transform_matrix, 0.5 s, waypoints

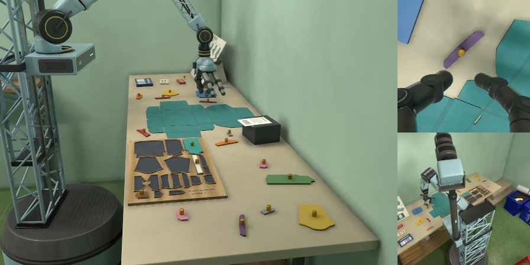R 710 219 59, 0 0 -100, 52 -85 0, 29, tips 0 -27 176, 30 124 157, 0 25 178, -30 125 157. Base. Camera 649 -1738 582, 2 93 -36, 100 -2 0
matrix: 0.855 0.519 -0.005 0.710 0.519 -0.855 -0.004 0.219 -0.006 0.001 -1.000 0.059; gripper: 0.029; thumb: 0.000 -0.027 0.176; index: 0.030 0.124 0.157; middle: 0.000 0.025 0.178; ring: -0.030 0.125 0.157
base: 0.000 0.000 0.000

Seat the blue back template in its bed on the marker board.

matrix: 0.722 0.692 0.004 0.726 0.692 -0.722 -0.007 0.374 -0.002 0.007 -1.000 0.052; gripper: 0.030; thumb: 0.000 -0.028 0.175; index: 0.030 0.124 0.158; ring: -0.030 0.124 0.157
